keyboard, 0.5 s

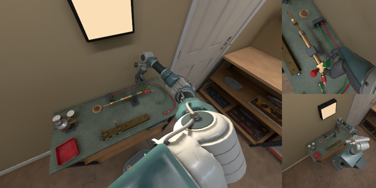R 6 590 497, 26 78 -56, -72 55 43, 30, tips 15 24 124, 24 69 125, 6 69 126, -10 40 66, -21 39 60. Base. Head -35 55. Camera 751, 0 82 57, 100 0 0

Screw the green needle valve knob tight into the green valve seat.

> a1 k1 q2 j1 x14 thumb 0 7 0 index 0 -8 0 middle 0 -9 0
